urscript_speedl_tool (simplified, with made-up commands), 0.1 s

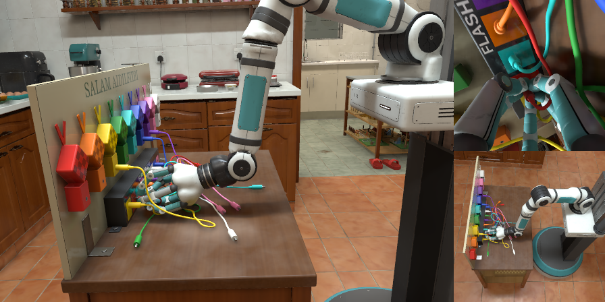R -212 346 784, -94 33 2, 9 30 -95, 5, tips 0 -9 145, 7 -2 143, 5 8 143, -5 11 145, -15 -5 144. Base. Camera 1184, -1 28 96, 100 4 0

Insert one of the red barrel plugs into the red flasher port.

speedl(in_tool([-0.009, -0.002, 0.024, 0.00, 0.00, 0.00]), a=5)
rq_move(196)
set_thumb([0.000, 0.000, 0.000])
set_index([0.000, 0.000, 0.000])
set_middle([0.000, 0.000, 0.000])
set_ring([0.000, 0.000, 0.000])
set_little([0.000, 0.000, 0.000])
set_base([0.000, 0.000, 0.00])
